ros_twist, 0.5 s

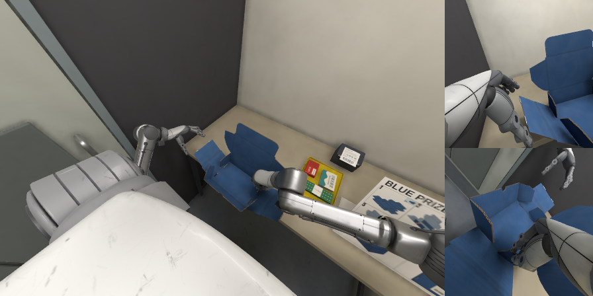R 473 105 846, 25 -8 -96, -6 99 -10, 0, tips 17 40 134, 28 53 135, 6 54 134, -11 54 130. L 413 474 944, 30 -44 -85, -95 -3 -32, 104, tips 9 10 133, 25 -112 135, 6 -112 135, -11 -113 132. Base. Head 39 50. Camera 113 51 1506, 50 41 -77, 63 -78 0

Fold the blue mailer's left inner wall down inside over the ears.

right_twist: {linear: {x: 0.000, y: 0.000, z: 0.000}, angular: {x: 0.00, y: 0.00, z: 0.00}}
right_gripper: {position: 0.000}
right_thumb: {thumb_x: 0.000, thumb_y: 0.000, thumb_z: 0.000}
right_index: {index_x: -0.002, index_y: -0.002, index_z: -0.002}
right_middle: {middle_x: 0.000, middle_y: 0.000, middle_z: 0.000}
right_ring: {ring_x: 0.000, ring_y: 0.000, ring_z: -0.002}
left_twist: {linear: {x: 0.000, y: 0.000, z: 0.000}, angular: {x: 0.00, y: 0.00, z: 0.00}}
left_gripper: {position: 0.104}
left_thumb: {thumb_x: -0.001, thumb_y: 0.014, thumb_z: -0.005}
left_index: {index_x: 0.000, index_y: -0.017, index_z: -0.007}
left_middle: {middle_x: 0.001, middle_y: -0.009, middle_z: -0.004}
left_ring: {ring_x: 0.000, ring_y: -0.005, ring_z: -0.002}
cmd_vel: {linear: {x: 0.000, y: 0.000}, angular: {z: 0.000}}
head: {pan: 0.00, tilt: 0.00}
